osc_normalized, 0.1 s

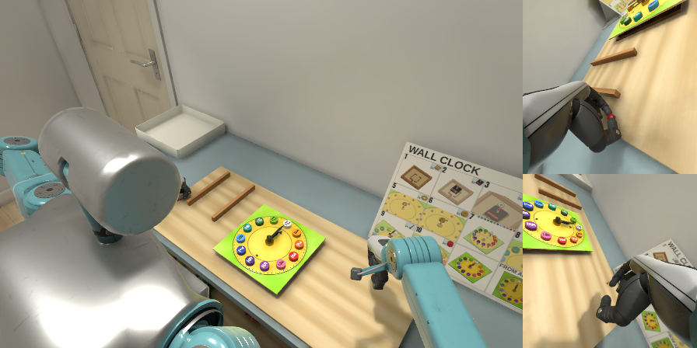R 478 -303 148, 0 0 -100, 82 57 0, 12, tips 17 28 107, 18 66 108, 7 43 74. L 444 371 13, 0 0 -100, -82 58 0, 1, tips 18 -34 106, 19 -57 107, 6 -43 69. Base. Camera -8 -421 801, 58 52 -62, 64 -77 -4

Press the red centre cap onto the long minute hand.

[0.000, 0.000, 0.000, 0.000, 0.000, 0.000, 0.76, 0.000, 0.000, 0.000, 0.000, 0.000, 0.000, 0.000, 0.000, 0.000, 0.004, -0.036, 0.045, 0.000, 0.000, 0.000, 1.00, 0.000, 0.000, 0.000, 0.000, 0.000, 0.000, 0.000, 0.000, 0.000, 0.000, 0.000, 0.000]
